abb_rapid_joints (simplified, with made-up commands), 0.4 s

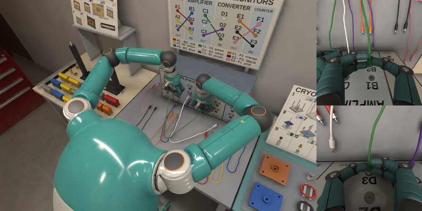R joints 113 57 -83 100 89 -78 -25, 546 -118 49, 12 1 -99, -5 100 1, 3, tips 0 -11 129, 12 9 129, -12 10 131. L joints 120 48 -71 100 93 -93 -13, 505 34 149, 12 0 -99, 5 100 0, 4, tips 0 12 129, 12 -9 130, -12 -10 131. Torso joints 375. Base. Camera -115 -366 868, 51 43 -74, 56 -82 -10
T_ROB_R: MoveAbsJ [113.4,57.4,-83.5,99.8,88.5,-77.6,-24.7], v10, fine, tool0;
T_ROB_R: g_MoveTo 3.4;
T_ROB_R: Set_thumb [0.0,-11.2,128.9];
T_ROB_R: Set_index [11.5,8.6,129.4];
T_ROB_R: Set_middle [-11.5,9.8,130.7];
T_ROB_L: MoveAbsJ [120.1,47.7,-71.5,100.0,93.2,-92.8,-13.4], v10, fine, tool0;
T_ROB_L: g_MoveTo 3.6;
T_ROB_L: Set_thumb [0.0,11.6,128.7];
T_ROB_L: Set_index [11.5,-8.7,129.7];
T_ROB_L: Set_middle [-11.5,-9.5,130.5];
Set_torso [374.9];
Set_base [0.0,0.0,0.0];

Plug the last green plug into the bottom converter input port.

T_ROB_R: MoveAbsJ [113.4,57.7,-83.3,100.3,88.2,-77.6,-24.1], v10, fine, tool0;
T_ROB_R: g_MoveTo 16.8;
T_ROB_R: Set_thumb [0.0,-17.3,129.9];
T_ROB_R: Set_index [11.5,17.0,130.4];
T_ROB_R: Set_middle [-11.5,15.9,130.7];
T_ROB_L: MoveAbsJ [120.1,47.8,-71.5,100.1,93.3,-92.9,-13.3], v10, fine, tool0;
T_ROB_L: g_MoveTo 0.0;
T_ROB_L: Set_thumb [0.0,-0.2,121.2];
T_ROB_L: Set_index [11.5,0.5,124.4];
T_ROB_L: Set_middle [-11.5,2.2,124.1];
Set_base [0.4,0.0,0.0];
